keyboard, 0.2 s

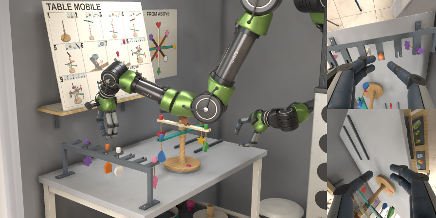R 319 535 1804, -57 72 40, 39 67 -64, 37, tips 0 -28 145, 12 27 147, -12 26 147. L -208 452 1583, 0 100 0, -59 0 81, 26, tips 0 22 145, 12 -21 146, -12 -21 146. Base. Camera 1405, 0 22 98, 100 0 0

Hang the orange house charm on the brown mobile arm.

R> x1 L> f2
